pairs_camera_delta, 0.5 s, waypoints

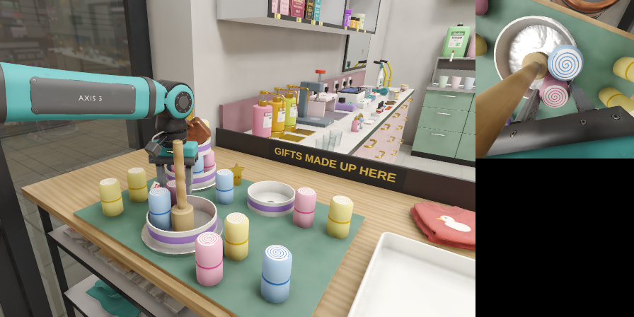R -157 75 738, -2 93 36, -100 -5 7, 57. Camera 446, 1 -93 -36

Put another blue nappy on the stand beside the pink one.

position x=+7 y=-51 z=-20 rotation rx=-0.1 ry=+3.5 rz=+0.7
